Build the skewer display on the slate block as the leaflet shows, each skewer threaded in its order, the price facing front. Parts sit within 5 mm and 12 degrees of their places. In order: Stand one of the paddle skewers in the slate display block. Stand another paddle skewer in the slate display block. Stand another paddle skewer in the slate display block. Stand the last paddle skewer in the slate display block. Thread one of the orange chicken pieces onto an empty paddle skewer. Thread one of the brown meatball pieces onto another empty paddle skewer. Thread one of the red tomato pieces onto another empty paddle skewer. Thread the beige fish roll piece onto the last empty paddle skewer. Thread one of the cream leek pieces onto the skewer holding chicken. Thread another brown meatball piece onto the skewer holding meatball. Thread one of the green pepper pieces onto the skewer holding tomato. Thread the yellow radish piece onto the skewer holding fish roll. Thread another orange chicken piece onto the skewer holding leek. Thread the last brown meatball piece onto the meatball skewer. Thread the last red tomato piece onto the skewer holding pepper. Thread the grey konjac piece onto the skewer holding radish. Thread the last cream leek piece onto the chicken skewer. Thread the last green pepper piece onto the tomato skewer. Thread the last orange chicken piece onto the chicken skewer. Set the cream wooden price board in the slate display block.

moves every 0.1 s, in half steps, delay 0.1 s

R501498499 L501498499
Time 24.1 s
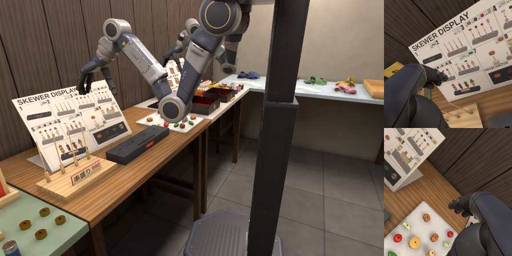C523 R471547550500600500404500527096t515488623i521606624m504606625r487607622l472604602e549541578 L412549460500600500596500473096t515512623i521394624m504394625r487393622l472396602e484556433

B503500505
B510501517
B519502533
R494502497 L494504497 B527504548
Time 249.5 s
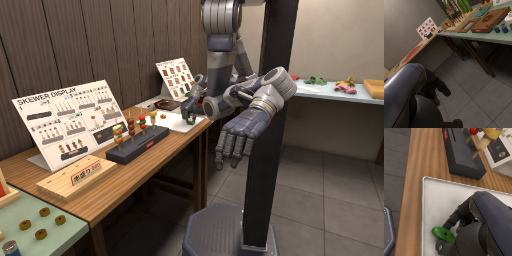C523 R495616554510599486419500441008t515529625i516561626m506544574r490540565l479539559e564558528 L516568364476594476566535566026t515481624i515425626m506456574r490459566l479461559e521562454

R503502500t500511496i501490496m500500497r500501498l500500498
Rt501514496i502489496r500500497l501500497
Ri502489496m500500497r500500497
Rt501512497m500500497r500500497l501501497
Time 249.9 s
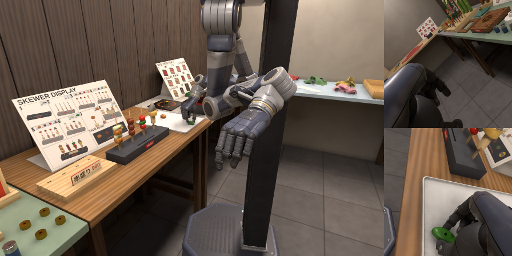C523 R495617554510599486419500441007t515530624i516560625m506544571r490540563l479539557e564558528 L516568364476594476566535566026t515481624i515425626m506456574r490459566l479461559e521562454

Rm500500497r500500497
Rm500500497r500500497l500500498
Rm500500497r500500497l500500498
R500498500
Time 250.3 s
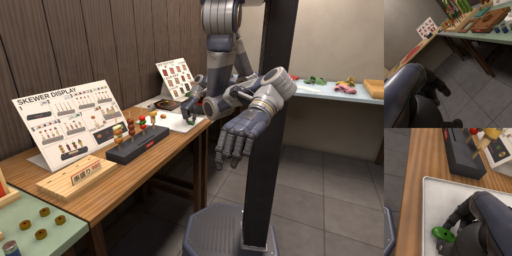C523 R495617554510598486419500441007t515530624i516560625m506544568r490540560l479539554e564558528 L516568364476594476566534566026t515481624i515425626m506456574r490459566l479461559e521562454

R500488500t502512497m500500497r500501498l500501498
R500476500t502511497i501490497m500500497
R499460499500504500500t501507498i500494498l500501499
R494446494500508500500t501506499i501495499m500501500r499502500l500501500
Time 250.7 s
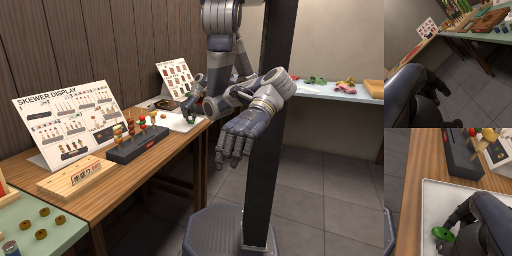C523 R495614554510598486419500441007t515530624i516560625m506544565r490541558l479540552e565558528 L516568364476594475566535566026t515481624i515425626m506456574r490459566l479461559e521562454

R483436483500518500500m500500502r499501501l500500501
R471432473500528500500e517488483
R462434464500534500500i500493498r500500501l500500501e519488482
R455438457499536501500
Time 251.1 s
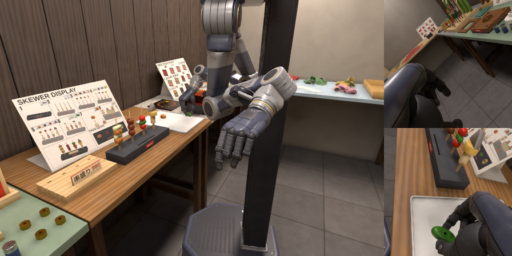C523 R491599549508599485411500455007t516531624i516561626m506544566r490542558l478541553e569555525 L516568364476594475566535566026t515481624i515425626m506456574r490459566l479461559e521562454

R450440451499534501500
R447442449500534500500m500500501l501500501
R445444447500536500500r500500501
R443446447499536501500i501493498
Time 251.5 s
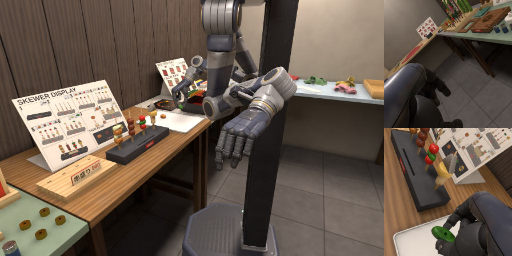C523 R479586538504599484402501480007t516530625i515561626m507544566r490542559l478541554e570555526 L516568364476594476566535566026t515481624i515425626m506456574r490459566l479461559e521562454

R443446447499534501500t500508498i501492498r500500499
R443448447499534501500i501491497m500500499l500500499
R443452447500536500500t501510497i502490497m500501498r500501498l500501498
R441456446500536500500t501511497i502489497r500501498
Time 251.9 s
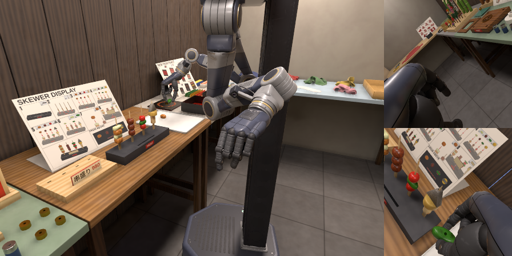C523 R466575527499599483400500506007t515530625i515561626m507544566r490542559l478541553e559560535 L516568364476594476566535566026t515481624i515425626m506456574r490459566l479461559e521562454

R438464446499536501500t501513496i502488496m500501498r500501498l500501498
R437472447497536500500t501512497m500500498
R438482451499534499500
R442490456500530500500
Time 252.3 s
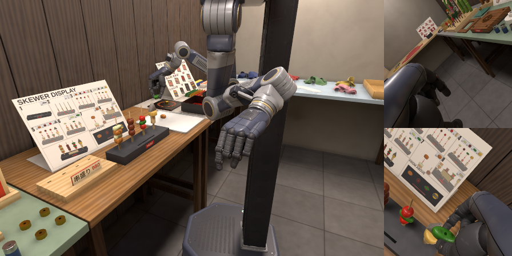C523 R452567515494598484405500532007t516531624i516560626m507545563r490543556l478542551e533564545 L516568364476594476566534566026t515481624i515425626m506456574r490459566l479461559e521562454

R459494467500522500500
R475496480499514501500
R490498490t501511497i502490497r500500499
Rt500507498i501494498
